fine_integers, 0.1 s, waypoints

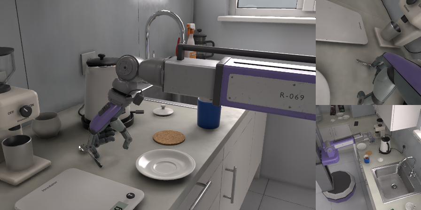R 670 113 19, -15 -15 -98, 69 69 -21, 39, tips 15 8 117, 15 87 118, 6 36 87, -8 32 78, -18 32 71. Camera 209 697 407, 45 -83 -33, -88 -48 0
67026,11255,1919,-11658,-28177,3009,3923,1513,769,11715,1505,8739,11752,645,3646,8652,-844,3156,7841,-1831,3200,7058

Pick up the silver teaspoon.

67053,11697,4212,-11690,-28207,2951,2676,1625,1744,10660,1605,7875,10598,642,3653,8667,-844,3148,7806,-1814,3221,7111
